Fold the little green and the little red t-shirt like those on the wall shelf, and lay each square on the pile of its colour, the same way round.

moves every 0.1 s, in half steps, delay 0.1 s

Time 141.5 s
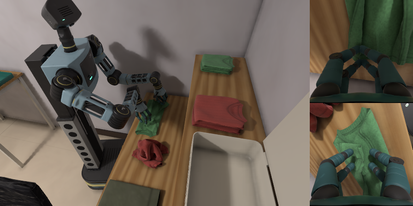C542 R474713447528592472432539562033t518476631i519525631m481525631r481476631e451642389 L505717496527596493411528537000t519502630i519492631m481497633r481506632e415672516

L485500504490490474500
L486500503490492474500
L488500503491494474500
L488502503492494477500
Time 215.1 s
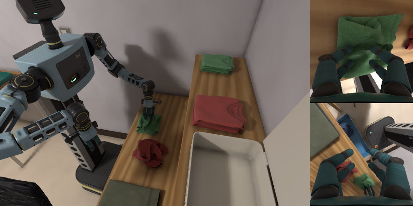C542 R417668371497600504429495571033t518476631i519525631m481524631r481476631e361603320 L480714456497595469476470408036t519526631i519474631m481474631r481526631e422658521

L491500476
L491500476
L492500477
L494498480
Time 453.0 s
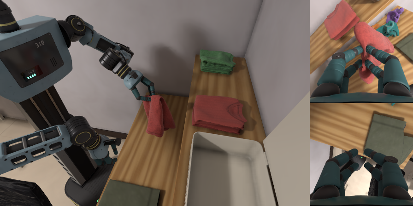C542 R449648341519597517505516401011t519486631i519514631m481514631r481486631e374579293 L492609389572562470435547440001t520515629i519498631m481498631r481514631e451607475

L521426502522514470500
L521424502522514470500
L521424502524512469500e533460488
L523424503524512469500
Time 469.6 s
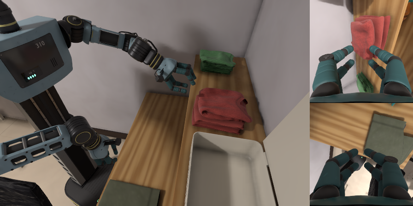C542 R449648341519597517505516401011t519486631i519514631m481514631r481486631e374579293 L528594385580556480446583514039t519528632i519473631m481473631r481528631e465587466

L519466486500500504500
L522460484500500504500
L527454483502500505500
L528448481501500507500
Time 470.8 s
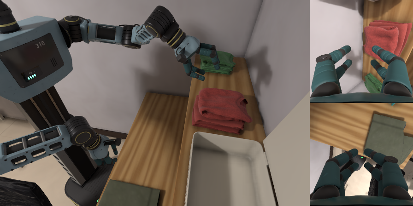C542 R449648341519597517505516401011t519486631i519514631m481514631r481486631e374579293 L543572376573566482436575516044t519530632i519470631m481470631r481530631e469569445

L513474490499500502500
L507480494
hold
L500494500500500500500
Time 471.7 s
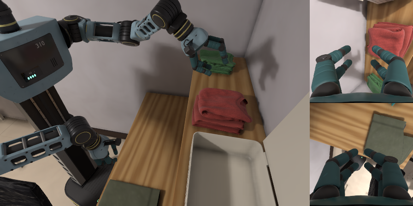C542 R449648341519597517505516401011t519486631i519514631m481514631r481486631e374579293 L546567374572567482435574516044t519530632i519470631m481470631r481530631e469565441

L501522507t500487500i500512500m500512500r500488500
L507532509t500494500i500511500m500512500r500488500
L511542509501500503500t500495500i500505500m500505500r500494500
L515550511t500498499i500501499m500501499r500498499
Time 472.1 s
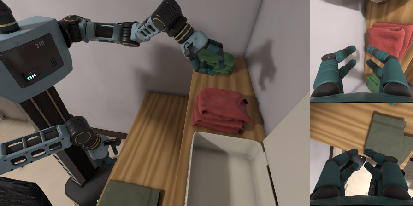C542 R449648341519597517505516401011t519486631i519514631m481514631r481486631e374579293 L547571375572567482435574516018t519517632i519483631m481483631r481517631e469568443

L517558512t500492497i500508497m500508497r500492497
L520562513t500499500i500501500m500501500r500499500
L520566513499500502500t500495499i500508498m500508498r500492498
L522566514t500491497i500513495m500513495r500486495
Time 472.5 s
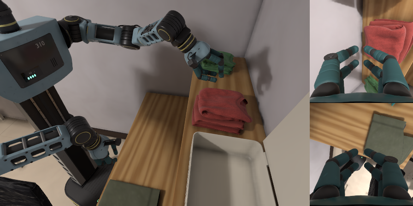C542 R449648341519597517505516401011t519486631i519514631m481514631r481486631e374579293 L551581376571568482434573516010t519512630i519487630m481487630r481513630e469573444

L520566513501500503500t500502501i500499501m500498501r500502501
L519566512
L518562510t500506502
L516558509
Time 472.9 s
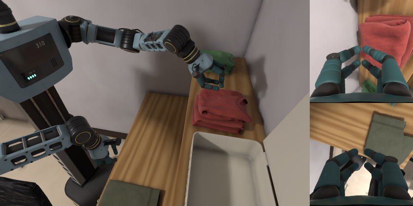C542 R449648341519597517505516401011t519486631i519514631m481514631r481486631e374579293 L555593378570569483433572517008t519513631i519489630m481488630r481512630e468577445

L513552506m500499501
L509546504
L503540503
L501536503500500500500
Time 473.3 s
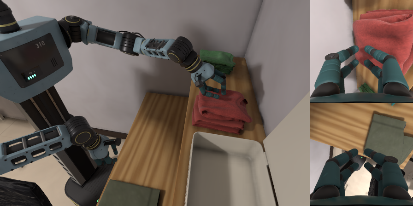C542 R449648341519597517505516401011t519486631i519514631m481514631r481486631e374579293 L557602379570569483433572517011t519514631i519487631m481486631r481514631e467580444

L499534502
L499534502
L497530501e497504497
L497528501
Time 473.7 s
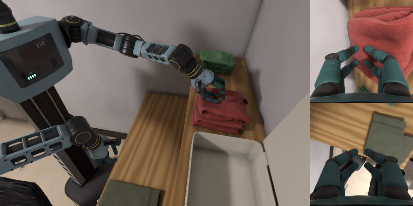C542 R449648341519597517505516401011t519486631i519514631m481514631r481486631e374579293 L558608379570569483433572517011t519514631i519487631m481486631r481514631e467582444

L497522503
L497516503
hold
hold
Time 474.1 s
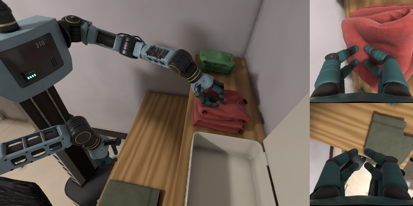C542 R449648341519597517505516401011t519486631i519514631m481514631r481486631e374579293 L558611379570569483433572517011t519513631i519487631m481486631r481514631e467582444

L496500500t500501500
L494500499
L490500498
L486500496
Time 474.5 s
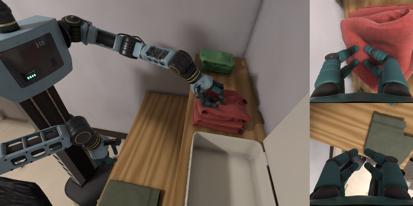C542 R449648341519597517505516401011t519486631i519514631m481514631r481486631e374579293 L557612379570569483433572517010t519513631i519487631m481486631r481513631e467583444

L483498495t500502500
L481498494t500502501
L481498494r500502501
L481498494t500502501
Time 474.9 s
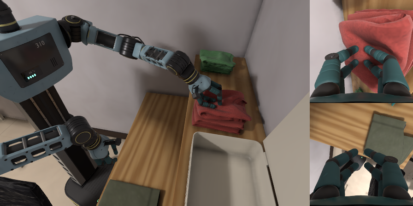C542 R449648341519597517505516401011t519486631i519514631m481514631r481486631e374579293 L555612378570569483433572517011t519514631i519487631m481486631r481513631e466583445

L485498495
L488500497
hold
L494498498
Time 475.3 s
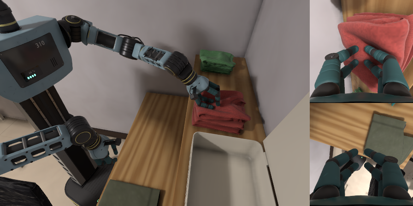C542 R449648341519597517505516401011t519486631i519514631m481514631r481486631e374579293 L553612377570569483433572517011t519514631i519487631m481486631r481514631e466584446

L494494499
L496486500r500502500
L496476500
L495468502r500501499
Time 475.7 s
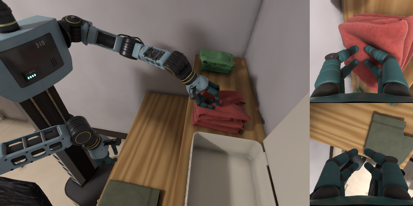C542 R449648341519597517505516401011t519486631i519514631m481514631r481486631e374579293 L553610377570569483433572517012t519515631i519487631m481486631r481515631e466584445

L495460502t500499500r500499500
L495452502
L495448502r500499500
L495448502t500505500i500494500m500494500r500505500
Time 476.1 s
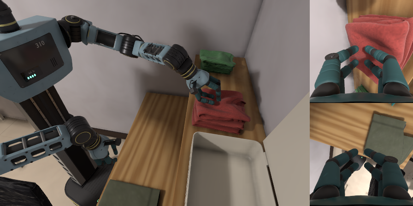C542 R449648341519597517505516401011t519486631i519514631m481514631r481486631e374579293 L553603377570569483433572517011t519514631i519487631m481486631r481514631e467581445

L495444502t500509500i500490500m500491500r500509500
L493440501r500508500
L491432500
L488426502i500498500
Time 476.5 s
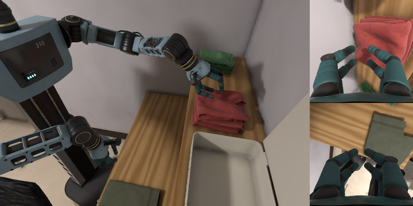C542 R449648341519597517505516401011t519486631i519514631m481514631r481486631e374579293 L552593377570569482433572517029t519523631i519478631m481478631r481522631e468577445

L487422501499500497500
L485418500e503464493
L482420501499500497500e503464493
L480426500499500497500e504464491
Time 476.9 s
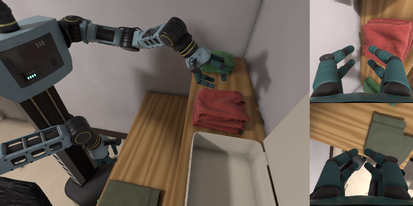C542 R449648341519597517505516401011t519486631i519514631m481514631r481486631e374579293 L550580376571568482434573517030t519523631i519477631m481477631r481523631e469572444

L482434501e501468492
L482444501499500497500
L484458502
L488470502501500498500
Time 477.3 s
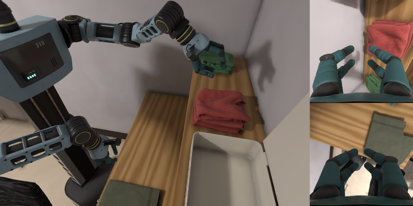C542 R449648341519597517505516401011t519486631i519514631m481514631r481486631e374579293 L548570376572567482435574516030t519523631i519477631m481477631r481523631e469567443

L493482501
hold
hold
L497498503
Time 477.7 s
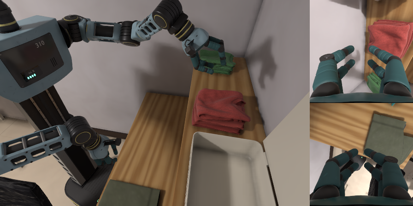C542 R449648341519597517505516401011t519486631i519514631m481514631r481486631e374579293 L547568376572567482435574517030t519523631i519477631m481477631r481523631e469566443

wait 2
L496500509t500501500i500499500m500499500r500501500
L497502518
L496506533
L496510549
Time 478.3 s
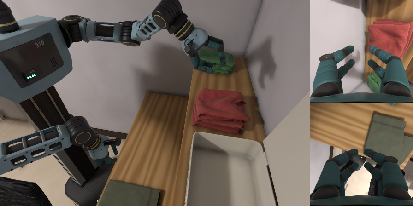C542 R449648341519597517505516401011t519486631i519514631m481514631r481486631e374579293 L547569378572567482435574517031t519524631i519476631m481476631r481524631e470567445

L497514566
L496514579
L496518590
L496520599500500500500
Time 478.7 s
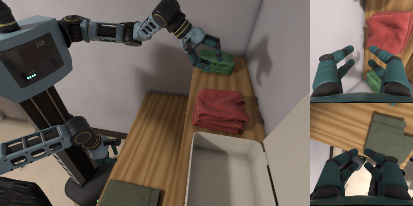C542 R449648341519597517505516401011t519486631i519514631m481514631r481486631e374579293 L547571388572567482435574517032t519524631i519476631m481476631r481524631e470572456

L497522603
L497524608e484518593
L498524606e480512592
L500524607
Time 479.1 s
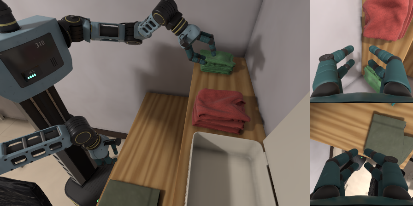C542 R449648341519597517505516401011t519486631i519514631m481514631r481486631e374579293 L546575406572567482435575516032t519524631i519476631m481476631r481524631e467576473

L501524598
L501524592
L502524586
L503524584
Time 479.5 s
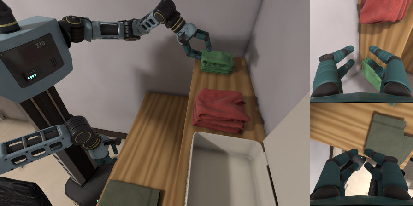C542 R449648341519597517505516401011t519486631i519514631m481514631r481486631e374579293 L547579422572567482435574516032t519524631i519476631m481476631r481524631e462577486

L502526586
L503528589501500503500
L504530591
L506532592500500504500
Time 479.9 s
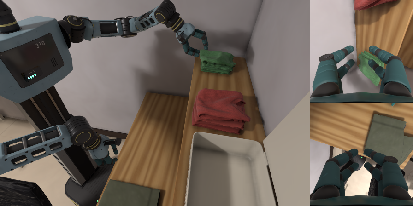C542 R449648341519597517505516401011t519486631i519514631m481514631r481486631e374579293 L548584437572567482435574517032t519524631i519476631m481476631r481524631e456576497

L508534593
L508534593501500503500
L509534591503498503500
L507534590502498505500
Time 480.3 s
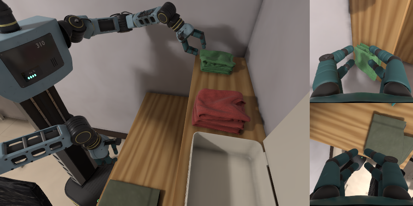C542 R450648341519597517505516401011t519486631i519514631m481514631r481486631e374579293 L550590452570569482434573517032t519524631i519476631m481476631r481524631e449572505

L505532583
L505530579501500503500
L506526572501500503500
L504524565501500503500
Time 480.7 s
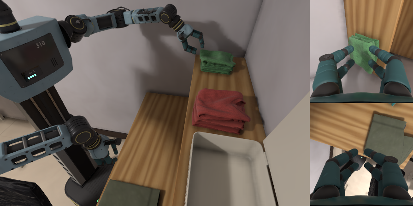C542 R450648341519597517505516401011t519486631i519514631m481514631r481486631e374579293 L552596466569570482432571517032t519524631i519476631m481476631r481524631e445567510

L502522555501500503500
L502518546501500503500
L500514535
L499508523
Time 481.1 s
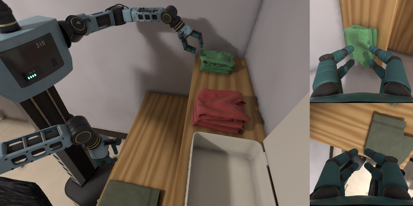C542 R450648341519597517505516401011t519486631i519514631m481514631r481486631e374579293 L553600476568571482431570517032t519524631i519476631m481476631r481524631e443565511

L497504512502500501500
L496500505
hold
hold
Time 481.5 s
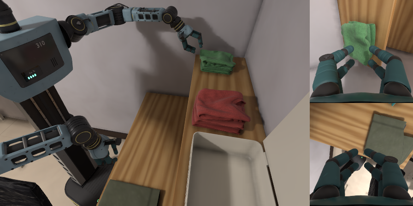C542 R450648341519597517505516401011t519486631i519514631m481514631r481486631e374579293 L553601478567572483430569518032t519524631i519476631m481476631r481524631e443565512

hold
hold
hold
L494498498
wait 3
L498500499501500503500t500498500i500501500m500502500r500498500
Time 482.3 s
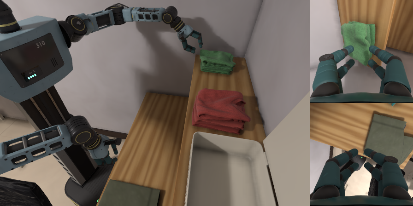C542 R450648341519597517505516401011t519486631i519514631m481514631r481486631e374579293 L553601478567572483430569518032t519524631i519476631m481476631r481524631e443565512

L504504502500500504500t500495498i500506498m500507498r500493498
L510510502503500508500t500499500i500501500m500502500r500499500
L515518505503500512500
L519522502504500515500t500501501i500499501r500502501
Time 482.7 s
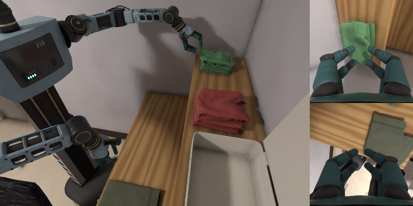C542 R449648341519597517505516401011t519486631i519514631m481514631r481486631e374579293 L555603479564575484427566519027t519522631i519478631m481479631r481521631e446569509

L519526502504498515500r500501500
L517526501504498515500m500499500
L513526499503498512500
L510524498504500511500
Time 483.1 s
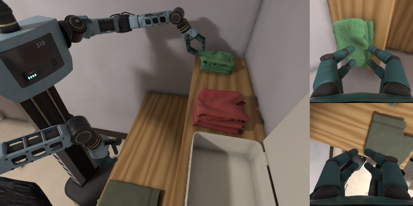C542 R450648341519597517505516401011t519486631i519514631m481514631r481486631e374579293 L558608479557581485422559519028t519522631i519478631m481478631r481522631e452575502

L508524497503500508500
L505524498503500508500
L503526497503500508500
L502524496501500507500
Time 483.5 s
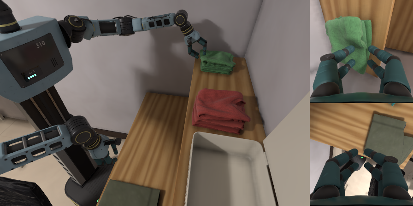C542 R449648341519597517505516401011t519486631i519514631m481514631r481486631e374579293 L560612479553584486419554521028t519522631i519478631m481478631r481522631e455577497

L502522496502500505500
L500516496
L499510497501500503500
L496506498
